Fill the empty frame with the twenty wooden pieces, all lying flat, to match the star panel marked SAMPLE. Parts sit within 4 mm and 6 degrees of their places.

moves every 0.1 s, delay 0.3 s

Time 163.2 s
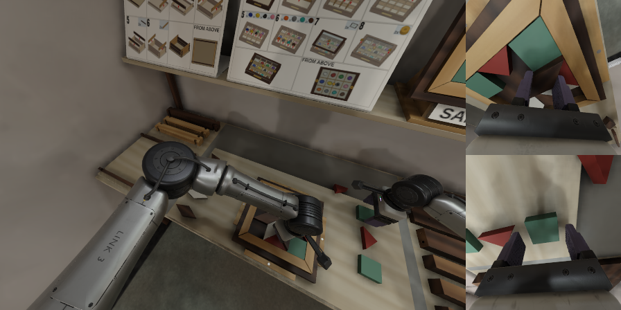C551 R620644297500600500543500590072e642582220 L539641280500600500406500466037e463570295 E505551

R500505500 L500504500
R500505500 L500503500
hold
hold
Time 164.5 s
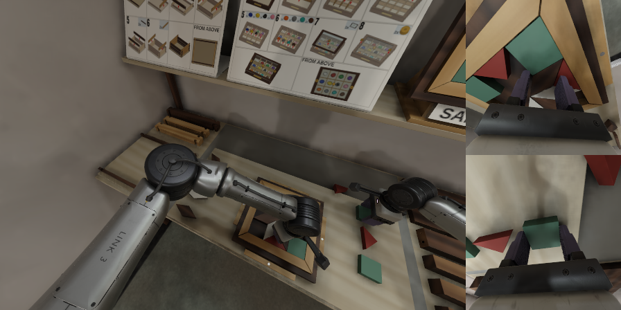C551 R620647297500600500543500590053e641583220 L539643279500600500406500466046e463572294 E505551

hold
R500496500 L499498500
R500490500 L498494500500499500510
R498480501e501498498 L493487503500497500500e492488502
R493473502e501492500 L485483508500496500500
R480475505 L471486515500494500500
R466482508 L459491520500492500500
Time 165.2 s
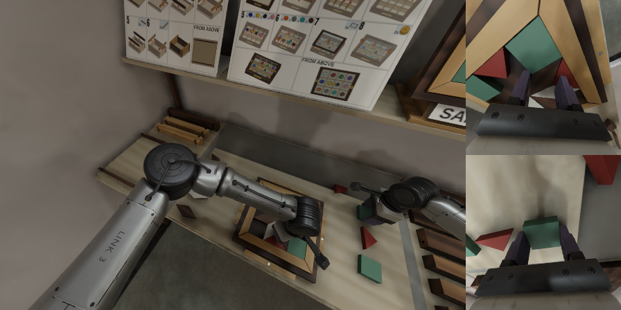C551 R620644297500600500543500590053e642582219 L538642279500600500406500465047e461569295 E505551

R449493510 L449496524500491500500
R438498512 L443498526500491500500e444493505
R433500513 L442500527500492500500e443492501
R432500514e479507543 L442500527500492501500
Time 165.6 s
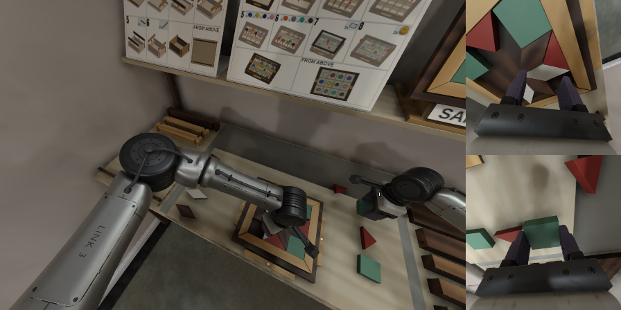C551 R610635299500600500543500590053e640582225 L525636286500600500410500456056e445565298 E505551

R432500514 L443500527500491501500
R432499514 L443500527500491500500
R431501514 L443502527500491500500
R432500513 L442500526500492500500
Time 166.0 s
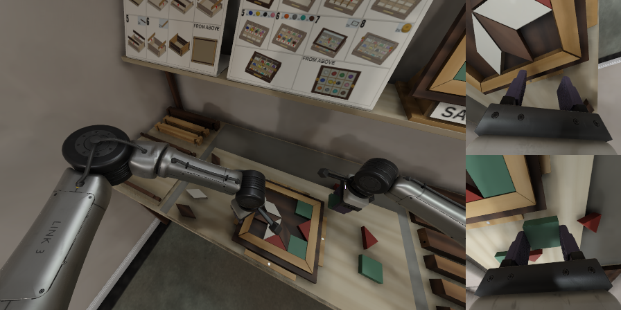C551 R583634305500600500543500590053e631585242 L501636297500600500416500445056e422561297 E505551

R433500513 L443500527500492501500
R436500513 L446500526500491501500e459498483
R445501511 L455501522500491500500e468498485
R458501509501499500500 L465501517500492500500
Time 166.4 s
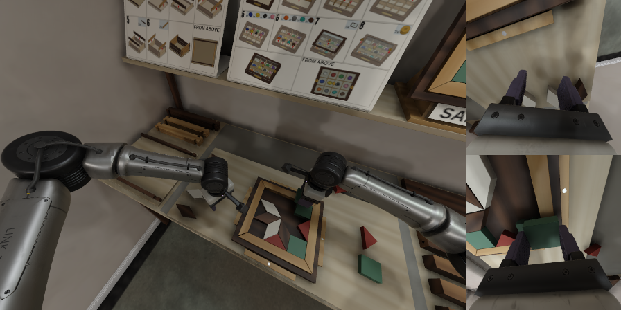C551 R554635310500600500543500590053e616590261 L477636308501600500424501435056e399563291 E505551

R475503505 L479503510500495500500
R488505502 L490505505500497500500
R497507501 L497507502
R500507500 L499507500
